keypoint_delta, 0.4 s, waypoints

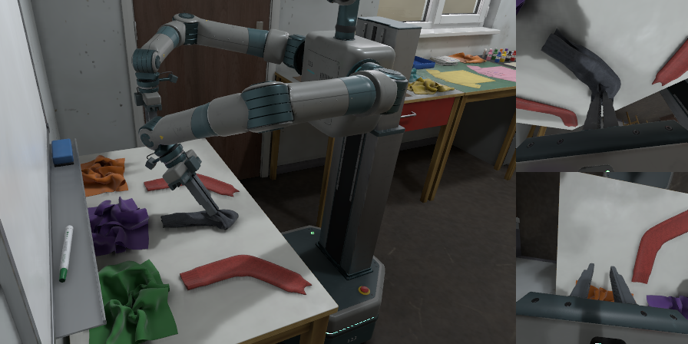R -329 585 1240, 0 100 0, 43 0 -90, 38. L -96 647 919, 57 81 -13, 22 1 98, 6. Base. Camera 1469, 2 49 87, 100 -5 0

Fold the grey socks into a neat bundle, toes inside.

R500500500500500500500501500 L497502501499501496501501505 B500500500
